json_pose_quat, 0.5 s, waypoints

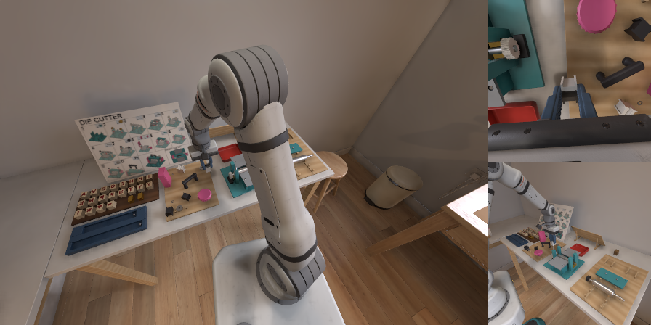R 504 207 92, 0 1 -100, -22 98 1, 22. Base. Camera 1 135 657, 65 -13 -75, -19 -98 0
{"arm": {"position": [0.504, 0.207, 0.092], "rotation": [0.001, 0.108, -0.994, -0.003], "gripper": 0.022}, "base": [0.000, 0.000, 0.000]}

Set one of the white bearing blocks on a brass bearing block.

{"arm": {"position": [0.468, 0.098, 0.157], "rotation": [0.001, 0.117, -0.993, 0.001], "gripper": 0.000}}
